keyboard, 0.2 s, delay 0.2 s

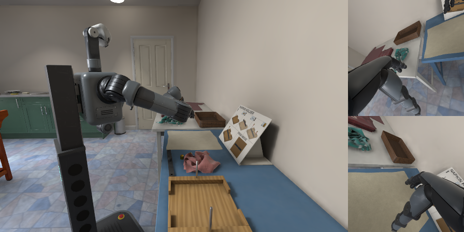R 73 320 1203, 0 100 0, 78 0 62, 96, tips 17 -13 122, 29 106 123, 6 107 125, -18 107 121. L -299 277 1363, 0 100 0, -78 0 -62, 96, tips 17 13 122, 29 -106 123, 6 -107 125, -18 -107 121. Base. Camera 502, 0 25 97, 100 0 0

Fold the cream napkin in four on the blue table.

B 30 0 -0.5
